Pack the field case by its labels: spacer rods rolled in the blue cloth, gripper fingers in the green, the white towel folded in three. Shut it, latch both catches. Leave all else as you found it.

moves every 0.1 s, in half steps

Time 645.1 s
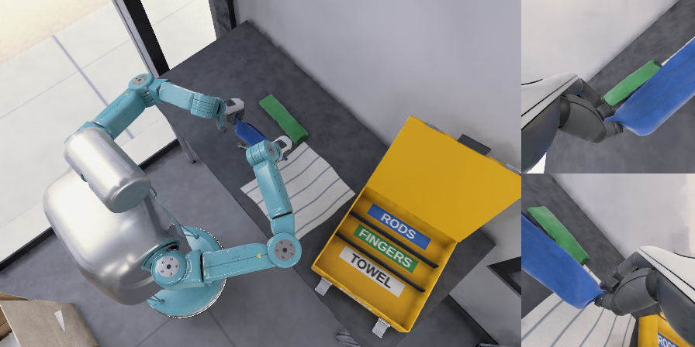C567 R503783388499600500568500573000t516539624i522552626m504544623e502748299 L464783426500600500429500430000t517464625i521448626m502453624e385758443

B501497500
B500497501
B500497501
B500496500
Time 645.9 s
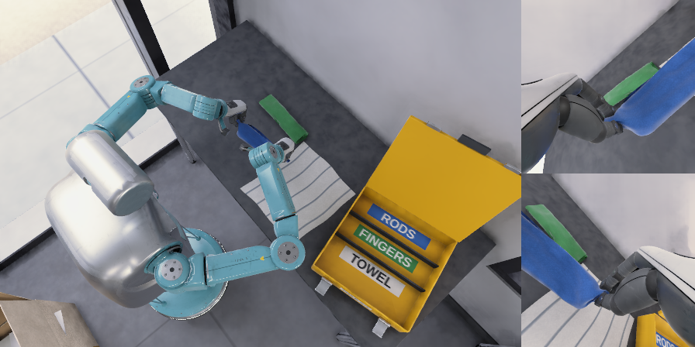C567 R505783387500600500568500573000t516539624i522552626m504544623e504748298 L466783424500600500429500430000t517464625i521448626m502453624e387758441

B500495500
B500495501
B501495501
B501495500
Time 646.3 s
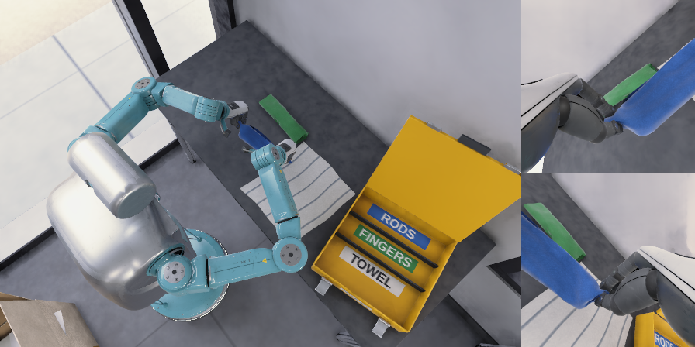C567 R506783385500600500568500574000t516539624i522552626m504544623e506748296 L467783423500600500429500430000t517464625i521448626m502453624e389758440

B500495500
B500495501
B500495501
B501495501
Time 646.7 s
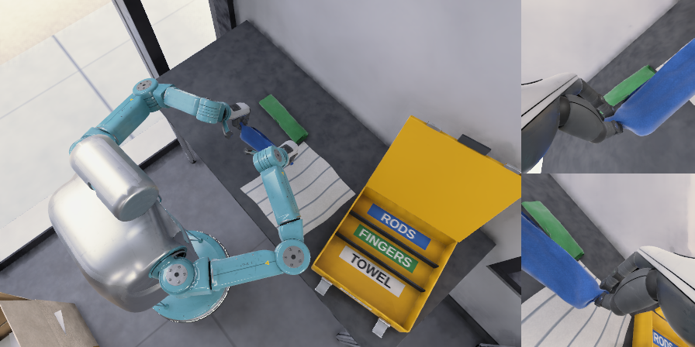C567 R508783384499600500568500574000t516539624i522552626m504544623e507748295 L469783421500600500429500430000t517464625i521448626m502453624e390758438

B501495501
B501495500
B500495500
B500495501
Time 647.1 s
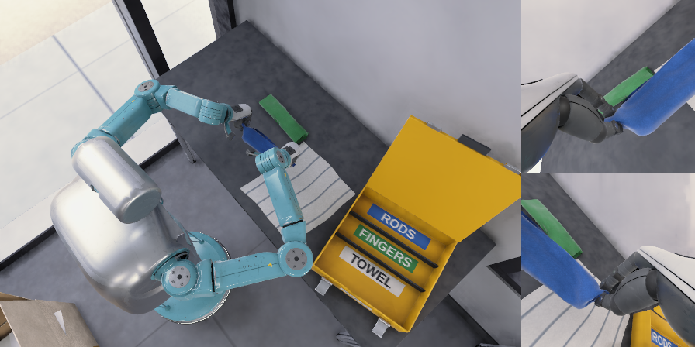C567 R509783382499600500567500574000t516539624i522552626m504544623e509748294 L470783420500600500429500429000t517464625i521448626m502453624e392758437

B500495501
B500495500
B501496500
B501496501
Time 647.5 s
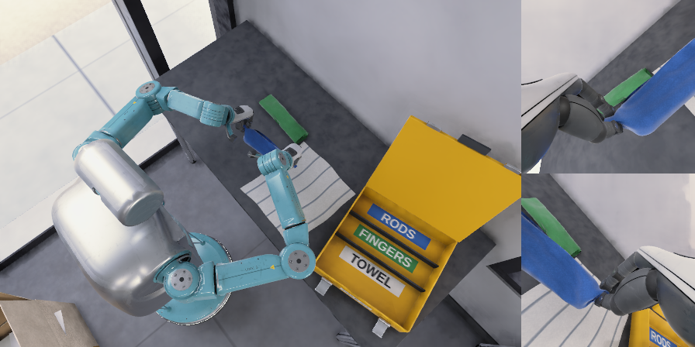C567 R511783381499600500567500574000t516539624i522552626m504544623e511748292 L472783418500600500429500429000t517464625i521448626m502453624e393758435

B500496501
B500497500
B500497500
hold
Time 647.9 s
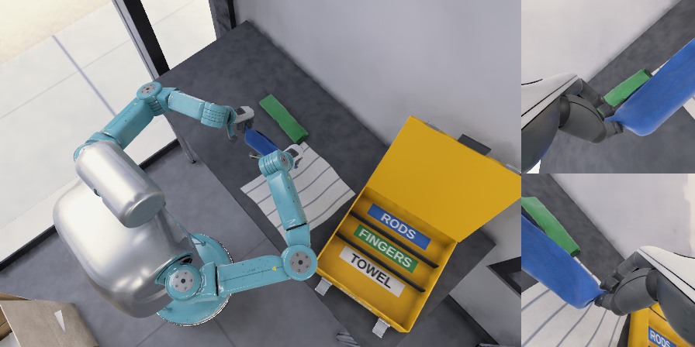C567 R512783380499600500567500574000t516539624i522552626m504544623e512748291 L473783417500600500429500429000t517464625i521448626m502453624e394758434

B500498500
B501498500
B501498500
hold
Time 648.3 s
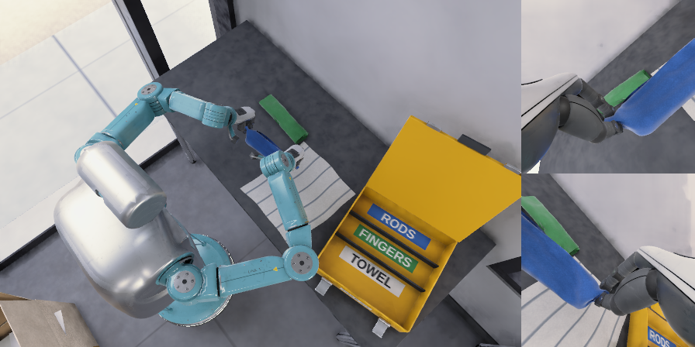C567 R512783380499600500567500574000t516539624i522552626m504544623e513748291 L473783417500600500429500429000t517464625i521448626m502453624e394758434

hold
hold
B500499501
hold
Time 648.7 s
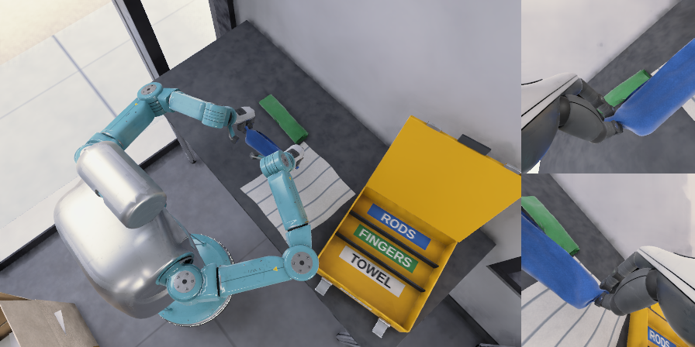C567 R512783380499600500567500574000t516539624i522552626m504544623e513748291 L473783417500600500429500429000t517464625i521448626m502453624e394758433

hold
B500499500
B500498500
B500498500
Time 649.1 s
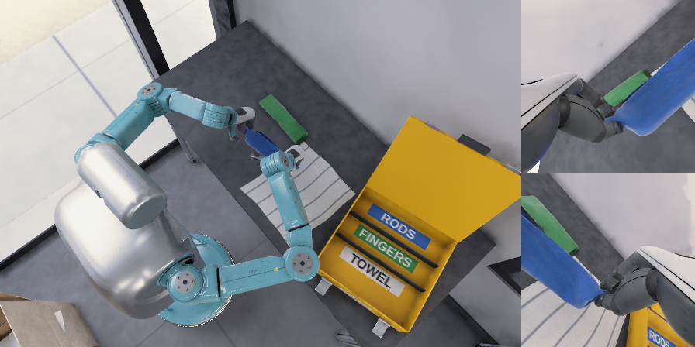C567 R513783380499600500567500574000t516539624i522552626m504544623e513748291 L474783417500600500429500429000t517464625i521448626m502453624e395758433

B500498500
B500497500
B500497500
B500496501
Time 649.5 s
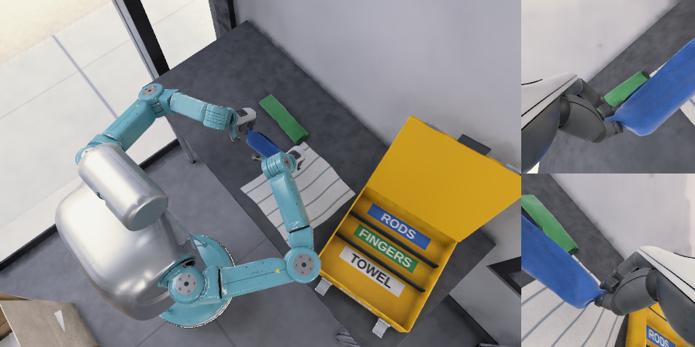C567 R514783379499600500567500574000t516539624i522552626m504544623e514748290 L474783416500600500429500429000t517464625i521448626m502453624e396758432

B500496501
B501496500
B501496500
B500496501
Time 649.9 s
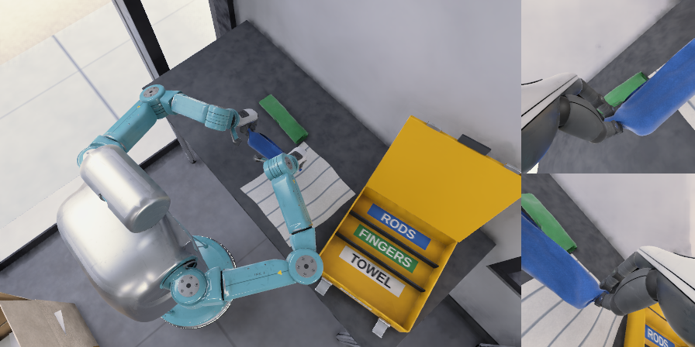C567 R515783378499600500567500574000t516539624i522552626m504544623e515748289 L476783415500600500430500429000t517464625i521448626m502453624e397758431

B500496501
B500495500
B501495500
B501495501
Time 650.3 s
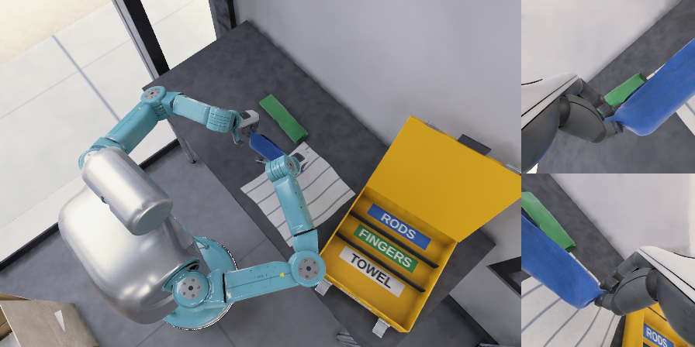C567 R516783376499600500567500574000t516539624i522552626m504544623e517748287 L477783413500600500430500429000t517464625i521448626m502453624e398758429

B501495501
B500494501
B500494500
B500495500
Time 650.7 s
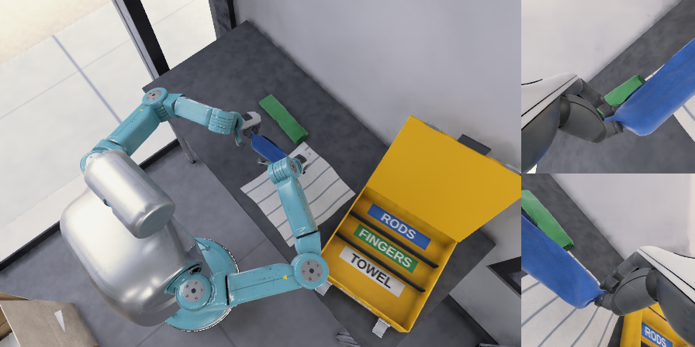C567 R518783375499600500567500574000t516539624i522552626m504544623e519748286 L478783412500600500430500429000t517464625i521448626m502453624e399758428

B501495501
B501495501
B500495501
B500495500
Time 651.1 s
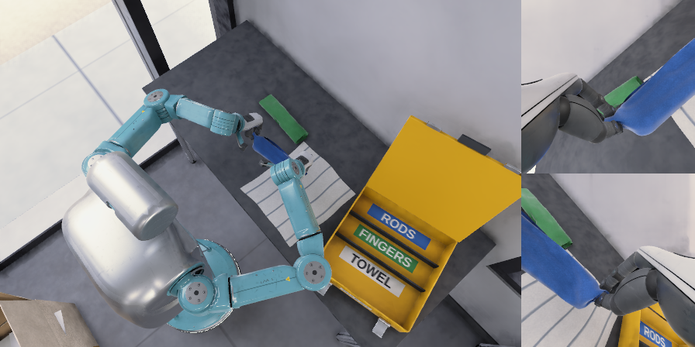C567 R519783374499600500567500575000t516539624i522552626m504544623e520748285 L480783410500600500430500429000t517464625i521448626m502453624e401758426

B500495500
B501496501
B501496501
B500496500
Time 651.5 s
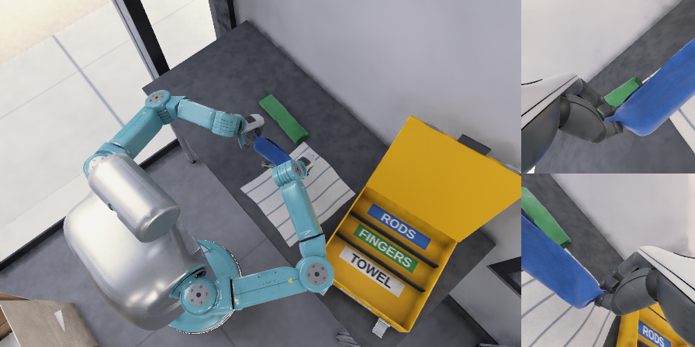C567 R521783373499600500566500575000t516539624i522552626m504544623e522748284 L481783409500600500430500428000t517464625i521448626m502453624e402758425

B500496500
B500496501
B500496501
B501497500
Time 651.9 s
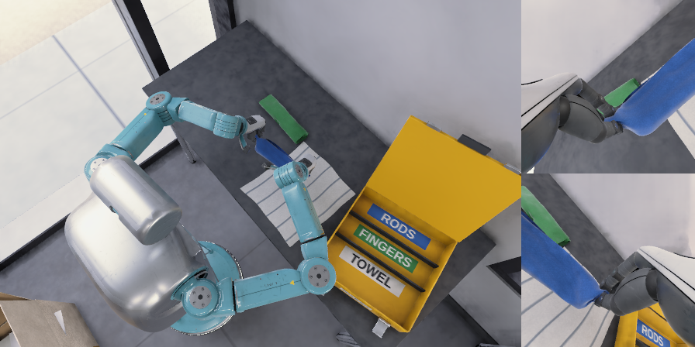C567 R522783371499600500566500575000t516539624i522552626m504544623e523748283 L482783408500600500430500428000t517464625i521448626m502453624e403758423

B501498500
B500498500
B500498500
B500498500
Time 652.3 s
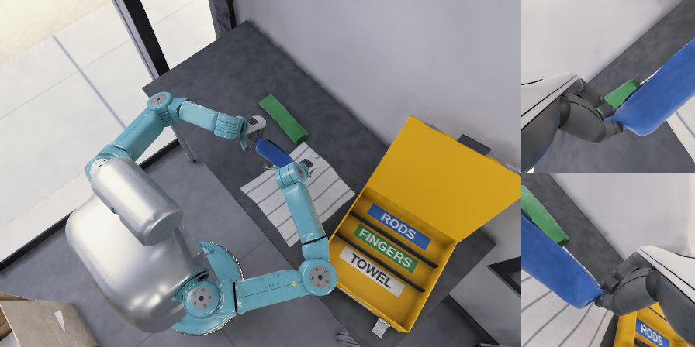C567 R522783371499600500566500575000t516539624i522552626m504544623e524748282 L483783407500600500430500428000t517464625i521448626m502453624e404758423

hold
hold
B500499500
hold
hold
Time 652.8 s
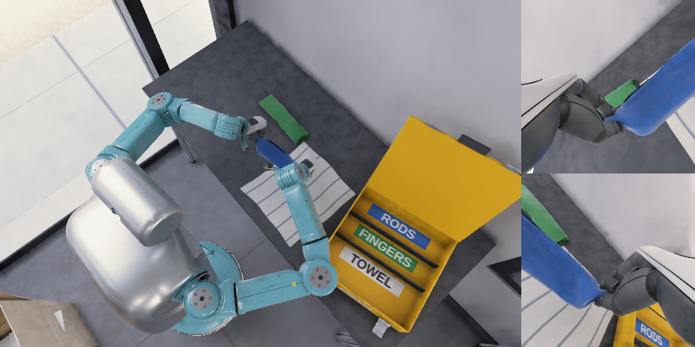C567 R523783370499600500566500575000t516539624i522552626m504544623e524748281 L483783407500600500430500428000t517464625i521448626m502453624e404758423

hold
B500499501
B500498501
B500498500
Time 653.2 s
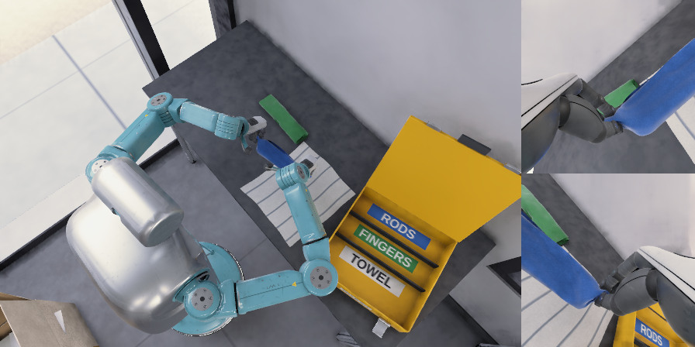C567 R523783370499600500566500575000t516539624i522552626m504544623e525748281 L483783407500600500430500428000t517464625i521448626m502453624e404758422

B500498500
B501497500
B501497500
B500497501
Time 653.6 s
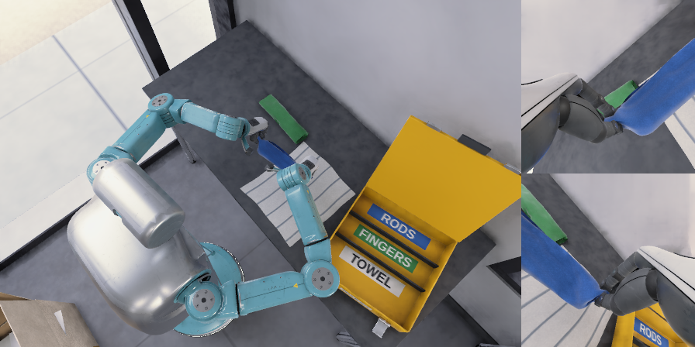C567 R524783370499600500566500575000t516539624i522552626m504544623e526748281 L484783406500600500430500428000t517464625i521448626m502453624e405758422

B500496501
B500496500
B500496500
B501496501
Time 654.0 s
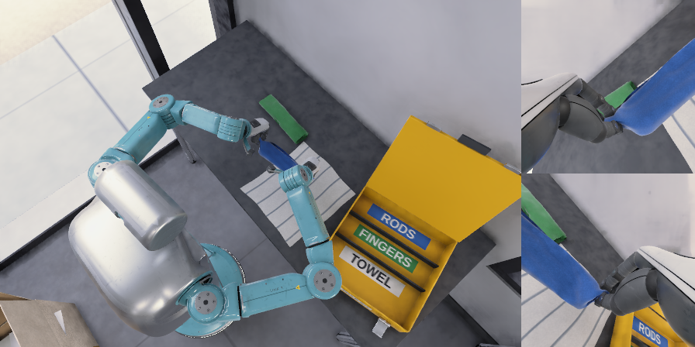C567 R525783369499600500566500575000t516539624i522552626m504544623e527748280 L485783405500600500430500428000t517464625i521448626m502453624e406758420

B501495501
B500495500
B500495500
B501495501
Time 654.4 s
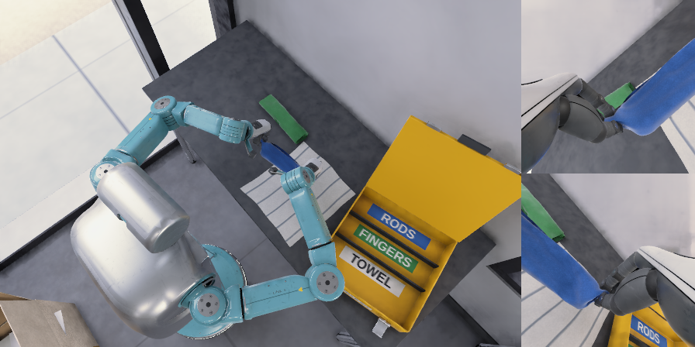C567 R526783367499600500566500575000t516539624i522552626m504544623e528748278 L487783404500600500431500428000t517464625i521448626m502453624e408758419

B501495501
B500495501
B500495500
B500494500
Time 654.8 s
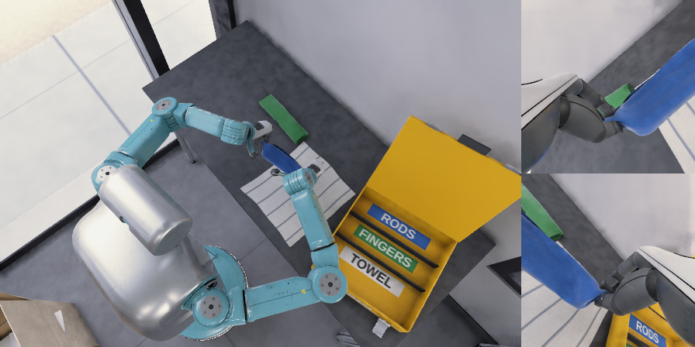C567 R528783366499600500566500575000t516539624i522552626m504544623e530748277 L488783403500600500431500428000t517464625i521448626m502453624e409758417

B501494501
B501495501
B500495501
B500495500
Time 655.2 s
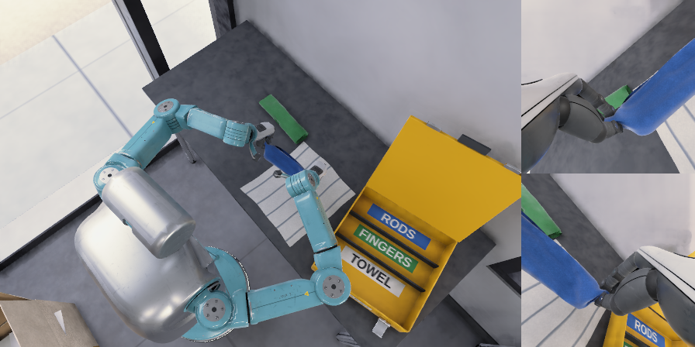C567 R530783365499600500566500575000t516539624i522552626m504544623e532748276 L490783401500600500431500428000t517464625i521448626m502453624e411758416

B501496500
B501496501
B500496501
B500496500
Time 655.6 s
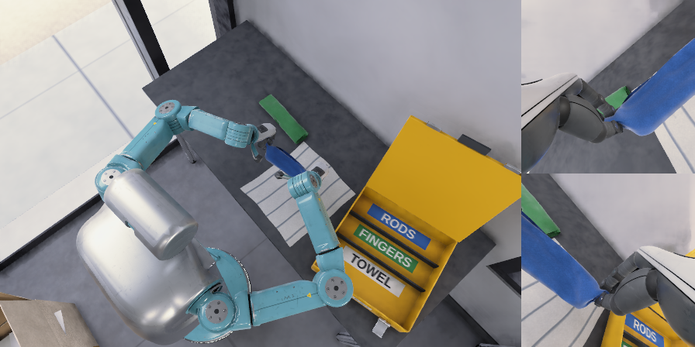C567 R531783364499600500565500576000t516539624i522552626m504544623e533748275 L491783400500600500431500428000t517464625i521448626m502453624e412758414

B500496500
B500496501
B500497501
B501497500
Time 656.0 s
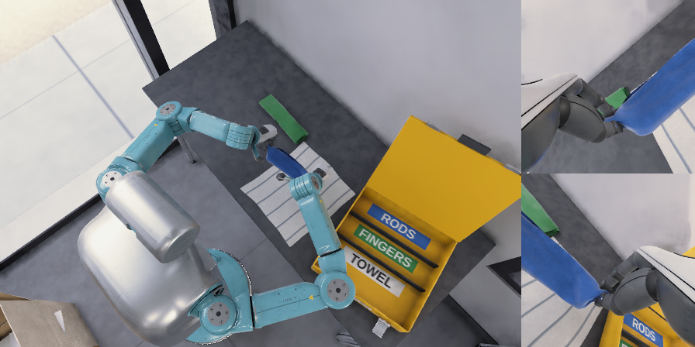C567 R532783363499600500565500576000t516539624i522552626m504544623e534748274 L492783399500600500431500427000t517464625i521448626m502453624e413758413

B501497500
hold
B500498500
hold
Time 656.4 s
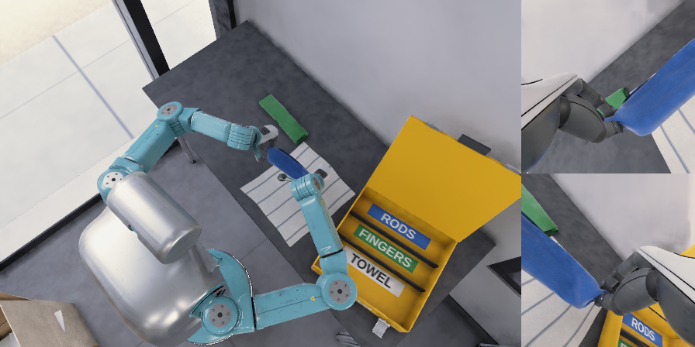C567 R533783362499600500565500576000t516539624i522552626m504544623e535748273 L493783398500600500431500427000t517464625i521448626m502453624e414758413

hold
hold
hold
B500499500
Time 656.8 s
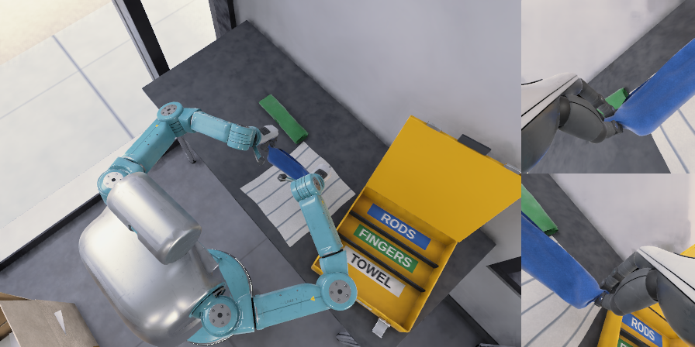C567 R533783362499600500565500576000t516539624i522552626m504544623e535748273 L493783398500600500431500427000t517464625i521448626m502453624e414758412

hold
hold
B500499501
B500498501
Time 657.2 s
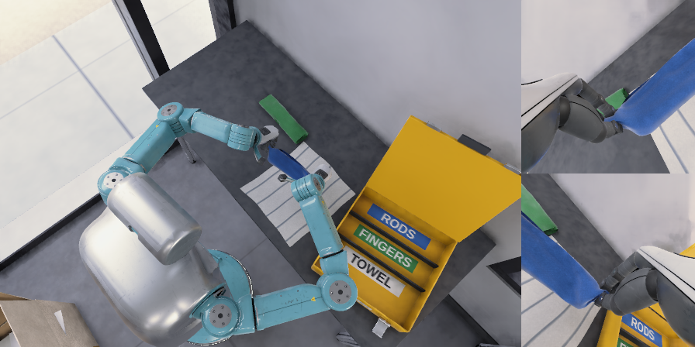C567 R533783362499600500565500576000t516539624i522552626m504544623e536748273 L493783398500600500431500427000t517464625i521448626m502453624e414758412

B500497500
B500497500
B500497500
B501497500
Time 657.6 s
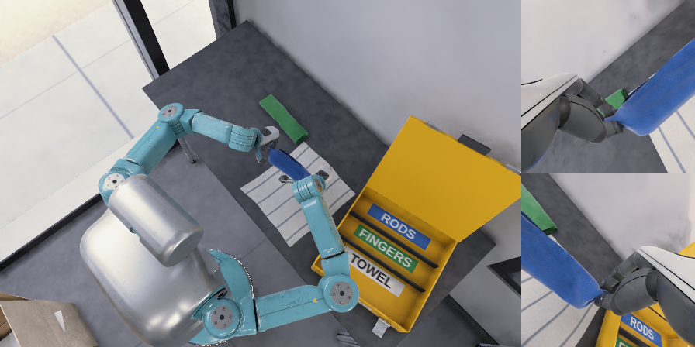C567 R534783361499600500565500576000t516539624i522552626m504544623e537748272 L494783397500600500431500427000t517464625i521448626m502453624e415758411

B501497501
B500496501
B500496500
B500496500
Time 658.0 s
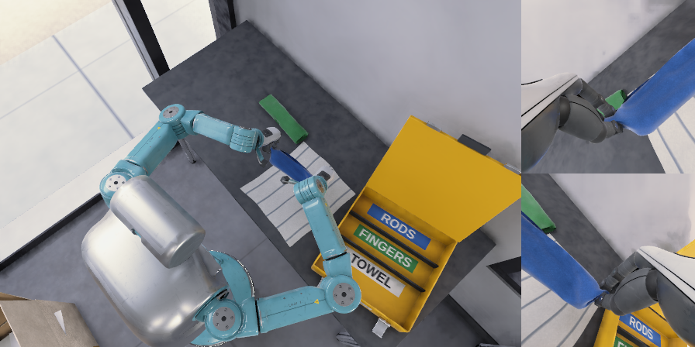C567 R535783360499600500565500576000t516539624i522552626m504544623e538748271 L495783396500600500431500427000t517464625i521448626m502453624e416758410

B500495501
B501495501
B501495500
B500495500
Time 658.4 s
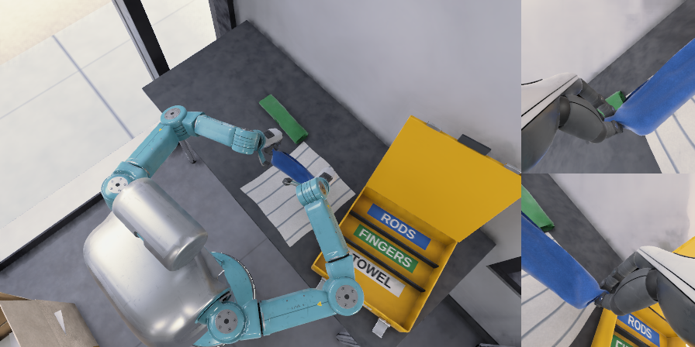C567 R536783359499600500565500576000t516539624i522552626m504544623e540748270 L496783395500600500431500427000t517464625i521448626m502453624e417758409

B500495501
B501495501
B501495501
B500495501
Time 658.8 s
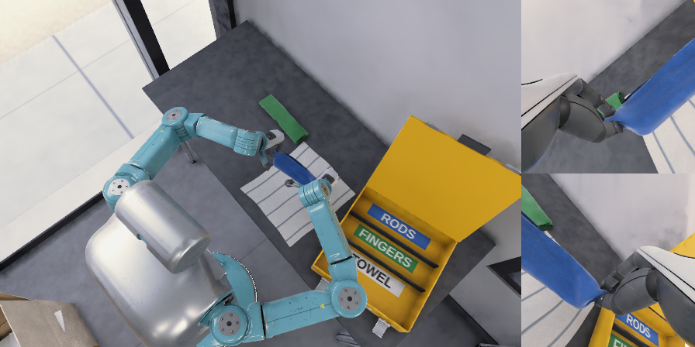C567 R538783358499600500565500576000t516539624i522552626m504544623e541748269 L498783393500600500432500427000t517464625i521448626m502453624e419758407

B500495500
B501495500
B501495501
B500495501
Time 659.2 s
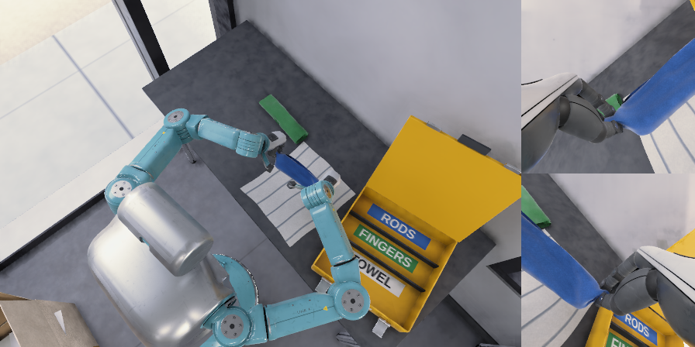C567 R540783356499600500565500576000t516539624i522552626m504544623e543748267 L500783392500600500432500427000t517464625i521448626m502453624e420758406

B500495500
B500495500
B501495501
B501496501
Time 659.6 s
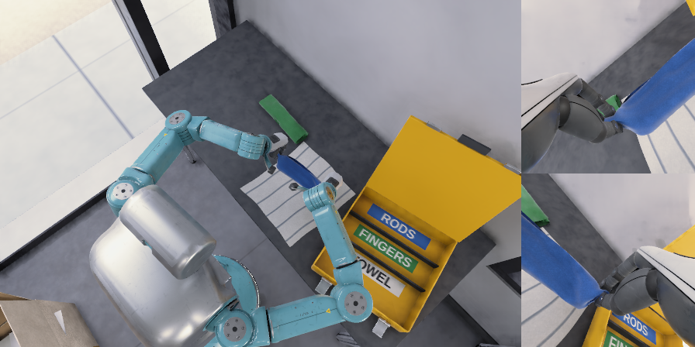C567 R541783355499600500565500576000t516539624i522552626m504544623e545748266 L501783390500600500432500427000t517464625i521448626m502453624e422758404

B500496500
B500496500
B500496501
B500497501
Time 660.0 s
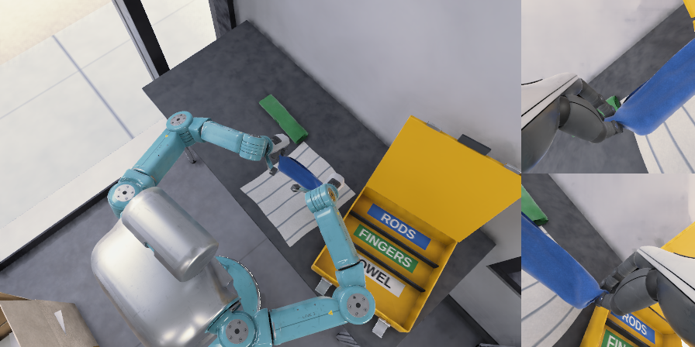C567 R542783354499600500564500576000t516539624i522552626m504544623e546748265 L502783389500600500432500427000t517464625i521448626m502453624e423758403

B500498500
B501498500
B501498500
B500498500
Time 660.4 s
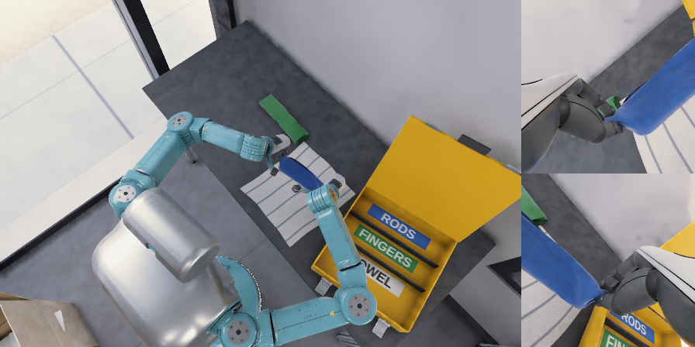C567 R543783353499600500564500577000t516539624i522552626m504544623e547748264 L503783389500600500432500427000t517464625i521448626m502453624e423758402

hold
B500499500
hold
hold
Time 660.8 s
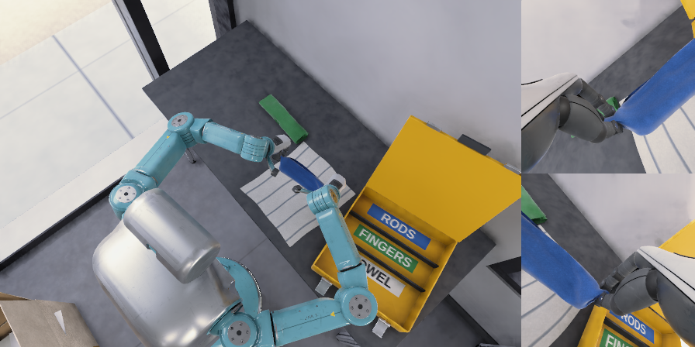C567 R543783353499600500564500577000t516539624i522552626m504544623e547748264 L503783389500600500432500427000t517464625i521448626m502453624e424758402

hold
B500499501
hold
B500498500
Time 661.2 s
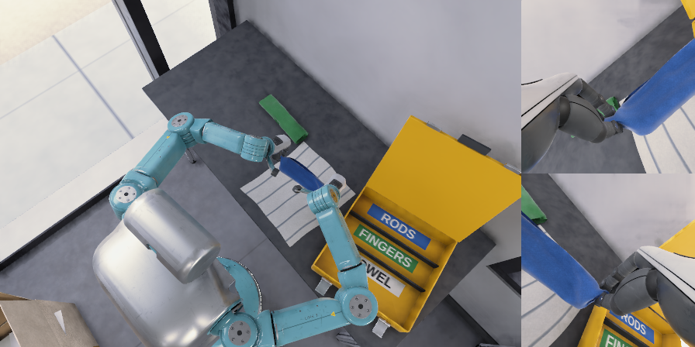C567 R544783353499600500564500577000t516539624i522552626m504544623e547748264 L503783388500600500432500427000t517464625i521448626m502453624e424758402

hold
B500498500
B500497500
B500496501
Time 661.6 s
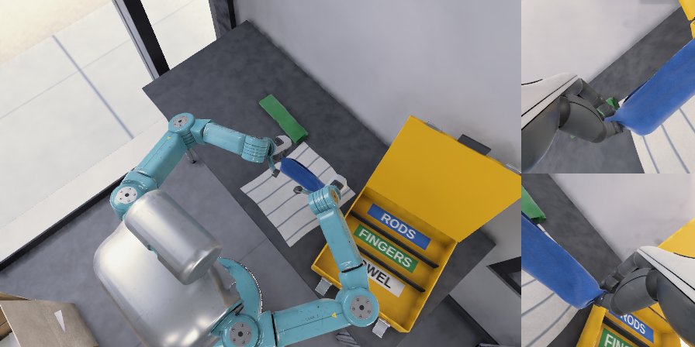C567 R544783352499600500564500577000t516539624i522552626m504544623e548748263 L504783388500600500432500427000t517464625i521448626m502453624e424758401

B501497501
B501497500
B500496500
B500495501
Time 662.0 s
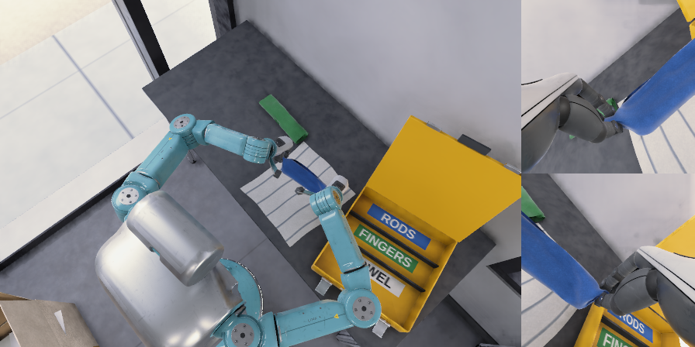C567 R545783352499600500564500577000t516539624i522552626m504544623e549748262 L505783387500600500432500426000t517464625i521448626m502453624e426758400

B500495501
B501496500
B501496500
B500495501
